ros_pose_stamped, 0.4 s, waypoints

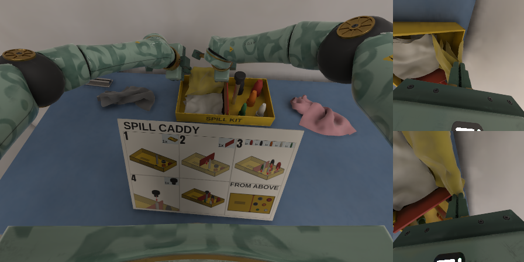R 674 -106 142, 60 -19 -78, 79 -6 61, 2. L 681 32 143, 56 -38 -74, 78 -7 62, 3. Base. Head 0 57. Camera 110 0 594, 54 0 -84, 0 -100 0
right_pose: {position: {x: 0.6743, y: -0.1061, z: 0.1416}, orientation: {x: 0.708, y: 0.624, z: 0.170, w: 0.285}}
right_gripper: {position: 0.0024}
left_pose: {position: {x: 0.6810, y: 0.0320, z: 0.1428}, orientation: {x: 0.724, y: 0.587, z: 0.102, w: 0.348}}
left_gripper: {position: 0.0026}
base: {forward: 0.0000, left: 0.0000, turn_left: 0.000}
head: {pan: -0.001, tilt: 0.998}

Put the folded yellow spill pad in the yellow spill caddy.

right_pose: {position: {x: 0.6494, y: -0.1045, z: 0.1385}, orientation: {x: 0.714, y: 0.633, z: 0.142, w: 0.261}}
right_gripper: {position: 0.0049}
left_pose: {position: {x: 0.6561, y: 0.0346, z: 0.1392}, orientation: {x: 0.729, y: 0.597, z: 0.075, w: 0.327}}
left_gripper: {position: 0.0045}
